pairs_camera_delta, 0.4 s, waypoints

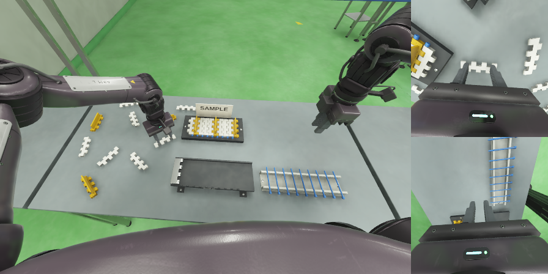R 366 -35 529, 0 57 82, -9 82 -56, 19. L -187 2 735, 0 56 83, -85 44 -29, 49. Base. Camera 665, 0 -56 -83

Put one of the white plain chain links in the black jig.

R: position x=+0 y=+0 z=+0 | L: position x=-1 y=+22 z=+36
